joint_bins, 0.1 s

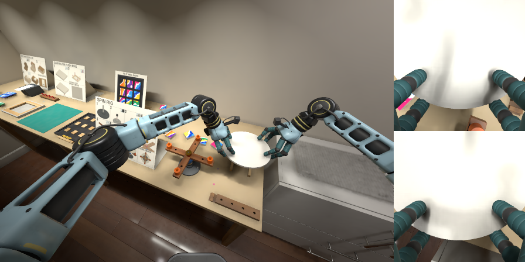R joints 60 66 -55 89 -75 85 -157, 498 -297 187, 3 50 -87, 100 -5 1, 71, tips 19 -43 131, 19 43 131, -19 44 131, -19 -43 131. L joints 80 5 -79 69 -87 70 -123, 507 -131 187, -2 -49 -87, -100 5 0, 70, tips 19 43 131, 19 -43 131, -19 -43 131, -19 43 131. Torso joints 711. Base. Head 0 43. Camera 137 -2 616, 73 0 -68, 0 -100 0

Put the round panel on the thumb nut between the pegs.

128 128 128 129 128 128 128 160 128 128 128 128 128 128 128 128 128 128 128 128 128 129 128 129 128 128 129 160 128 128 128 128 128 128 128 128 128 128 128 128 128 128 129 129 128 128
